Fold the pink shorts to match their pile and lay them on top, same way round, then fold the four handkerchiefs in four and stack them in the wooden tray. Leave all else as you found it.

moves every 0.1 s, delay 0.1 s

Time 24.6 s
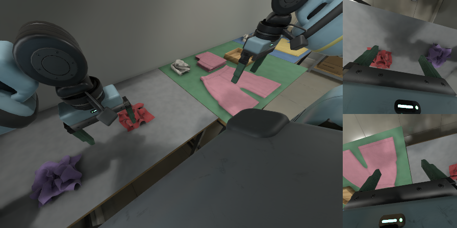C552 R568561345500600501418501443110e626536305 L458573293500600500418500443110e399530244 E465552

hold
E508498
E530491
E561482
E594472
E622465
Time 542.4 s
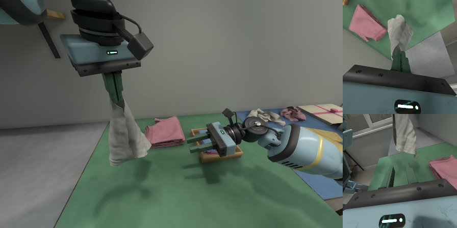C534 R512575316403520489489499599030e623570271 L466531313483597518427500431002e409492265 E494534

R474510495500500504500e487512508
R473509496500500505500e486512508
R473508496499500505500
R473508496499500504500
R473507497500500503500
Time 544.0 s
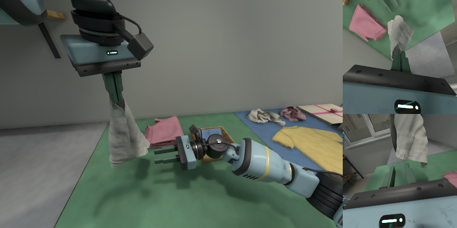C534 R483584312401507489489500599025e605584280 L466531313483597518427500431002e409492265 E494534

R479502498
R479502498
R480502498
R480501498
R479501498
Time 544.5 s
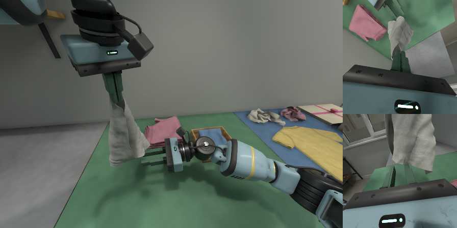C534 R472585311401507488488500599025e597585284 L466531313483597518427500431002e409492265 E494534

R480501498
R484500498
R489500499
hold
hold
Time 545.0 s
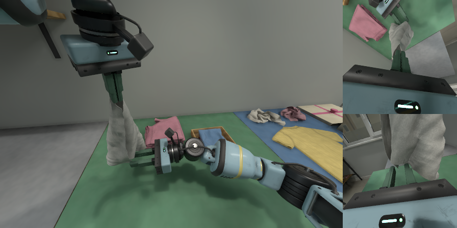C534 R463585310401507489488500599025e590585287 L466531313483597518427500431002e409492265 E494534

R500500500
hold
hold
hold
hold
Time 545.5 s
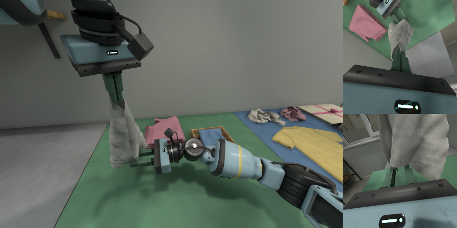C534 R463585310401507489489500599025e589585287 L466531313483597518427500431002e409492265 E494534

hold
hold
hold
hold
hold
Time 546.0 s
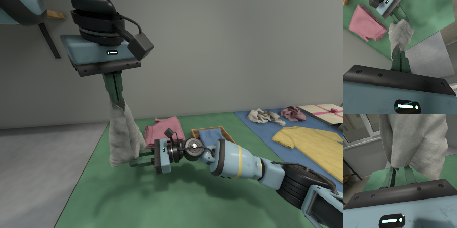C534 R463585310401507489489500599025e589585287 L466531313483597518427500431002e409492265 E494534

R500500500500500500489
R499500499
R499500498500500500479e501497501
R499500498e501497501
Re501499501
hold
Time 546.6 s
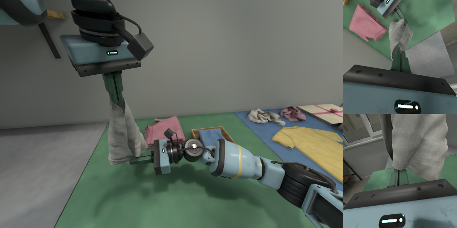C534 R463585310401507489489500599002e590585288 L466531314483597518427500431002e409492265 E494534

hold
hold
hold
hold
hold
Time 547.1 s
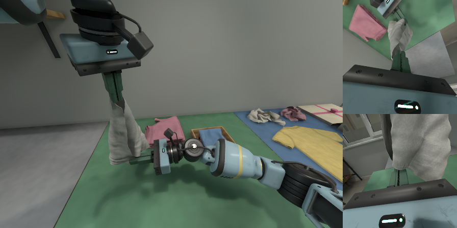C534 R463585309401507489489500599002e590584288 L466531313483597518427500431002e409492265 E494534

hold
hold
hold
hold
hold
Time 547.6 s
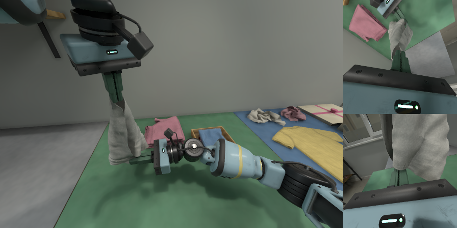C534 R463585309401507489489500599002e590584288 L466531313483597518427500431002e409492265 E494534

hold
R504499500501500498500 L500499499499498498500
R508499500501500495500 L500498498498496496500
R512498500501501492500 L499498497498495494500
R515497499501501491500 L498498497498494493500
R518495499501500490500 L498498496497493492500
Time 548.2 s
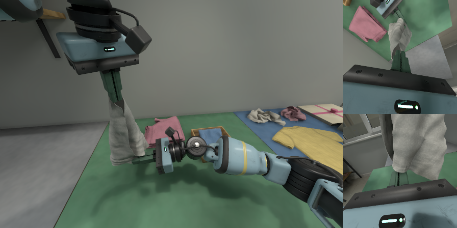C534 R466585309402514489489500599002e593578290 L466530313487598515431502428002e408493265 E494534

R519494499501500488500 L498498496497492492500
R520494500501500488500 L497499496497492491500
R521494500501500488500 L496500496497493491500e485509500
R522493499501500488500 L495501496497493491500e484514502
R522491499501500488500e512463497 L495501496497492491500e484513500
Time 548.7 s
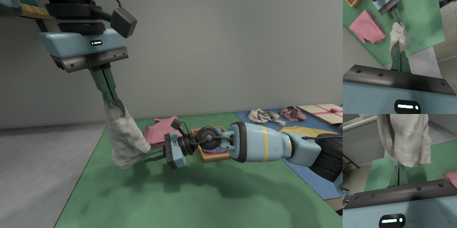C534 R476582309406534490489500599002e602558292 L464530311501600509442508419002e401496264 E494534

R522491499501500488500e511466496 L495501495496492491500
R522489500502500489500e511469494 L495501495497492491500
R523489499501499489500e510473493 L494504495497493492500
R523487500501500488500 L494505495497493492500
R522486499501500488500 L494506495497492491500e482515496
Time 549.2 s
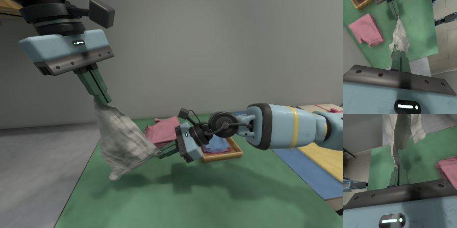C534 R488576308416553491489500599002e608540289 L461531308517598504456511411002e393502262 E494534

R521485500501500488500 L495507494497492491500e481520498
R520484500501500489500 L496509495496492491500
R520483500501500489500 L497509495496493491500
R520483499501500488500 L497509495497493491500
R518482499501500488500 L498509495497492491500
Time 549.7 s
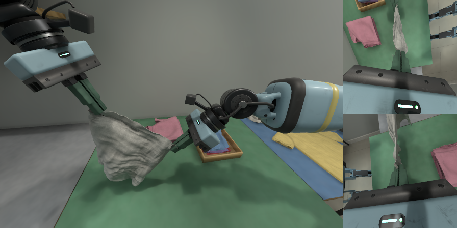C534 R500568308429570493489500599002e611528285 L459535305533595501471511405002e383510260 E494534

R516482499501499488500 L500510495497492491500
R515482500501499489500 L502510496497492491500
R515483499502500489500 L503510496497493492500
R514483499502500488500 L503510496497493492500
R512483498501500488500 L504508495497492491500
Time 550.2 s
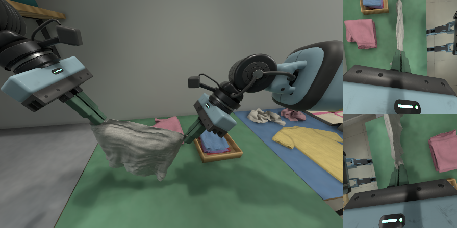C534 R509559307446584494489500599002e610518282 L459540303547588502487509401002e376517256 E494534

R511484498501500488500 L504508495497492491500
R511485499501500488500e492490501 L504508496497492491500
R511486499501500489500e491496504 L505507497497493491500
R510487499501500490500e491498505 L506506497497493492500
R508489498501500490500e492495503 L506505497497494493500
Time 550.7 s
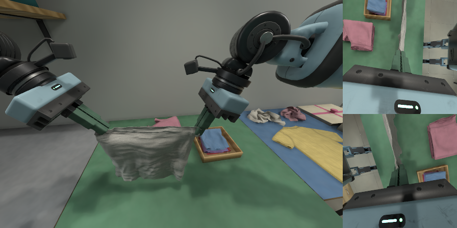C534 R515551306466594496489500599002e606511282 L461545301561579505502504400002e370523251 E494534

R506491499501500492500e492494502 L505503497498495494500
R504493499501500494500e494497502 L503502498498496496500
L502501499499498498500
R501500500500500499500
hold
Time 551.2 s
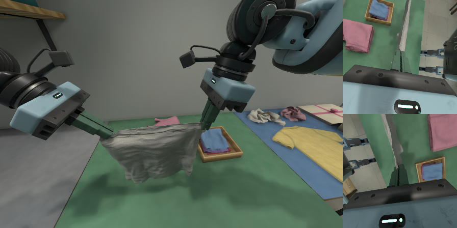C534 R518546305478597498489500599002e602509283 L464546299568573507511500401002e368526249 E494534

hold
hold
hold
hold
hold
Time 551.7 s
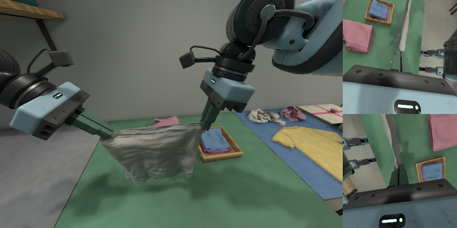C534 R518546305478598498489500599002e602509283 L464546299568573507511500401002e368526249 E494534

hold
hold
hold
R501505499 L500506498500500499500
R501512497500500501500 L500512497500500498500
R500518496 L500518497500500497500
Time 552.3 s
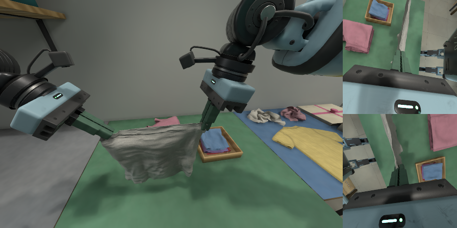C534 R518547305478598498489500599002e602510283 L464547299568573507511500401002e367527249 E494534

R500521497500500501500 L500521497501500497500
R500524499500500502500 L500524498501500497500
R500525500 L500525500500500496500
R500525505499500502500 L499525505500500497500e497509497
R499524511e501511504 L498524511500500497500
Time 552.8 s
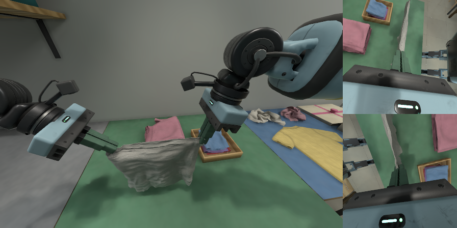C534 R518559304475597498489499599002e606516284 L464559298573568508511500401002e364534246 E494534

R499522515498500501500e498508505 L498521515498500498500
R498519516497500501500 L498520516496499499500
R498518518495500500500 L498518518495499499500
R498516520495500499500 L497516520495500499500
R498514522494500499500 L497514522494500500500
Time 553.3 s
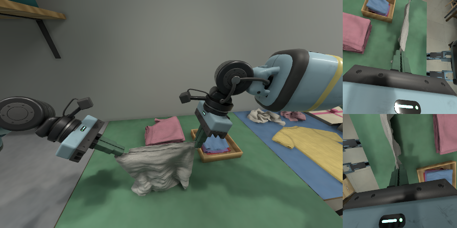C534 R517571312474596492489505599002e604522288 L463570306575566505511495401002e366538249 E494534

R498514523494500499500 L497514523494500500500
R498514523495500500500 L497514523495500500500
R498514522496500500500 L497515522496500500500
R498514521497500500500 L497515522497499500500
R498515522498500499500 L497515522498499500500
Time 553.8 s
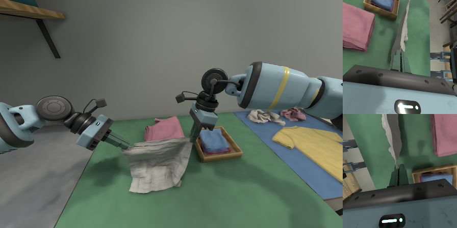C534 R516578324474595483489515598002e596528294 L462578318576565498510485402002e371542258 E494534

R498515522 L497514522498500500500
R497514522499500500500 L497514522498500500500
R498514522498500500500 L497514522498500500500
R498513523 L497515522
R498514523e481504506 L497515523
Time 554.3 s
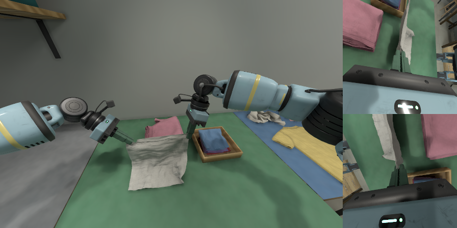C534 R514586336475595479489519598002e587534298 L460586330576565495510481402002e378547266 E494534

R497514523502500500500 L497514523502499501500
R498512521503500500500 L497513522503499501500
R499511519503500500500 L497512519
R499509516 L498510515502500500500e510502508
R499507511502500500500 L498507511
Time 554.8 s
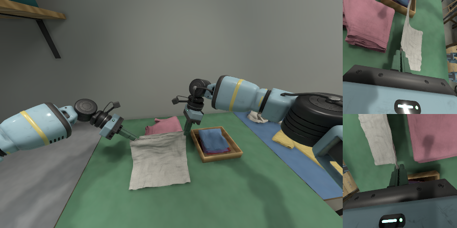C534 R513593348475595481489516598002e578537301 L459594342576565497511483402002e386552273 E494534

R500504506 L498503506
hold
R500500500
hold
hold
R500499499502500501500 L500500500502500501500
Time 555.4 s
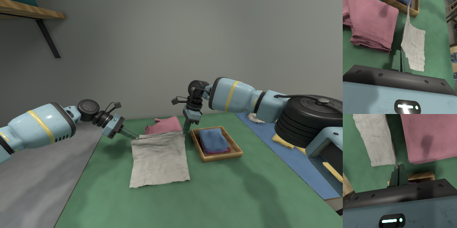C534 R513595351475595483489515598002e576539301 L459595345576565498511485402002e388552274 E494534

R500500499504500501500 L500499499504500502500
R501500498505500500500 L500499497506500502500
R501500497506501500500 L499500496507500502500
R501500496507500501500 L499500495507500502500
R501500494508500501500 L500499495508500502500
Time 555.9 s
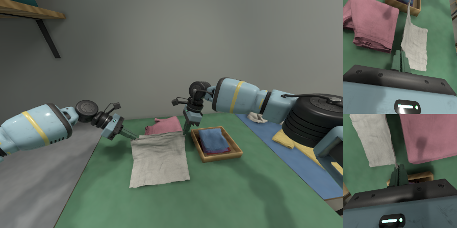C534 R513595350474596491489507599002e581537300 L459595344574567504511493401002e385551272 E494534

R501500493509500501500 L500500494508500502500
R501500493509500501500 L500500493508500502500
R501500493508500501500 L500500492508500502500
R500500493508500501500 L500500492508500503500
R500500492509500501500 L500500492508500503500
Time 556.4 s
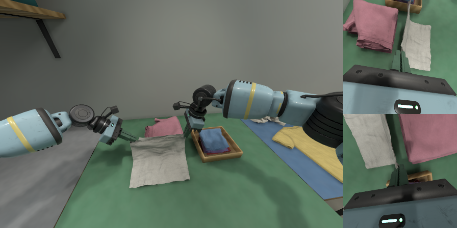C534 R513595347472596506489491599002e590535297 L459595341572568514511509401002e379550267 E494534

R501500491509500501500 L500499491509500502500
R501501490508500501500 L500501490509500503500
R501503489508500501500 L501503490508500503500
R501506488508500501500 L501505489508499503500e493493492
R501508487508500501500 L501508487508499504500
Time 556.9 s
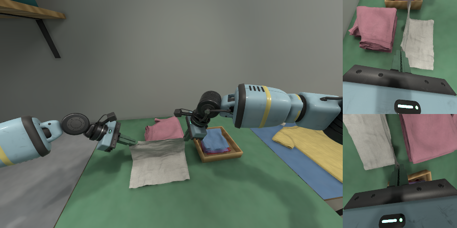C534 R513596342470593521490475596002e597533294 L459596336568569525511525404002e374548261 E494534

R501509487508501500500 L501509486508500504500
R501511486508501500500e508499496 L501511485507500503500
R501512485509500501500e509502496 L501512486507499503500
R501512484508500501500e508505497 L501511486508499504500
R501512484507500501500e507506498 L501511484507499504500
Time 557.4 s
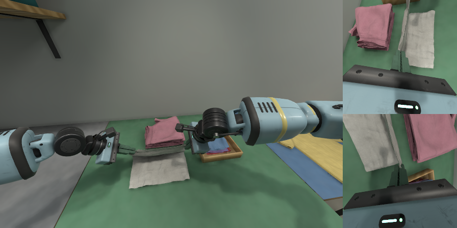C534 R514601334469588536491460591002e602534292 L460601328564568536510539408002e370546256 E494534

R501511485507500501500 L501511484506499504500
R500511484506500501500 L501512484506498504500
R500512483506500501500 L501513483506498504500
R501514483506500500500 L501513483506498503500
R501514484506500501500 L501513484506498503500e495523488
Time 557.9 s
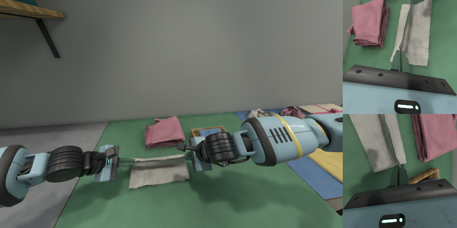C534 R514607325468583546492449586002e605538291 L460607319557568546509550414002e367549252 E494534

R501514484506499501500 L501514484506498504500e496526488
R501514484506499501500 L500514485505498504500e498526488
R501513485504500500500 L500512486504498504500e499524489
R501511487503500500500 L501511488504498504500e500521491
R501510490502500500500 L501510490503498503500e501518493
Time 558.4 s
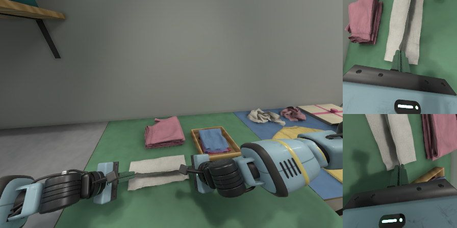C534 R514615316466577554492441580002e606547291 L461615311551567554508559419002e365562246 E494534

R501508493502500500500 L501508493e501513495
R501505496 L500504496501499501500e501507497
L500501499
hold
R500500500 L500501500
